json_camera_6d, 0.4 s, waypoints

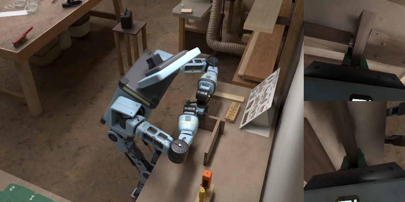R 231 210 1884, 5 73 68, -91 -24 33, 18. L 323 116 1979, 6 73 68, 41 -63 65, 18. Base. Camera 2312, -5 -73 -68
{"right": {"position": [0.231, 0.210, 1.884], "rotation": [-0.408, 0.635, -0.656, -0.911, -0.243, 0.332], "gripper": 0.018}, "left": {"position": [0.323, 0.116, 1.979], "rotation": [-0.909, -0.243, 0.338, 0.412, -0.635, 0.654], "gripper": 0.018}, "base": [0.000, 0.000, 0.000]}

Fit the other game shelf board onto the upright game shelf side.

{"right": {"position": [0.230, 0.210, 1.882], "rotation": [-0.405, 0.637, -0.655, -0.913, -0.241, 0.329], "gripper": 0.000}, "left": {"position": [0.321, 0.117, 1.978], "rotation": [-0.910, -0.241, 0.337, 0.410, -0.636, 0.654], "gripper": 0.000}, "base": [0.000, 0.000, 0.000]}
